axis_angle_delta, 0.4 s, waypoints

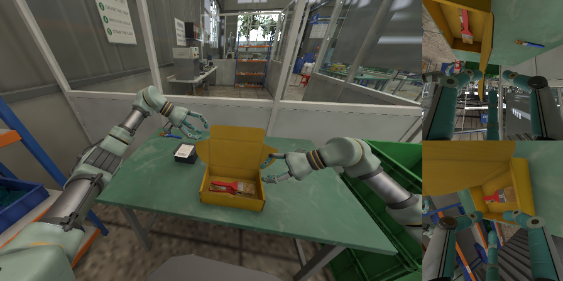R 530 -117 165, 17 72 -67, -70 -39 -59, 42, tips 0 -29 147, 25 14 146, -25 15 147. L 642 165 260, 19 -77 -62, 73 53 -44, 42, tips 0 29 147, 25 -14 146, -26 -15 147. Base. Camera 114 17 560, 83 16 -54, 19 -98 0

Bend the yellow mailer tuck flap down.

right position: 2.8 -5.6 3.8; rotation: 0.21 0.74 -0.64 29.8; gripper: 4.3; thumb: 0.0 0.0 0.0; index: 0.0 0.0 0.0; middle: 0.0 0.0 0.0
left position: 0.0 0.0 0.0; gripper: 4.2; thumb: 0.0 0.0 0.0; index: 0.0 0.0 0.0; middle: 0.0 0.0 0.0
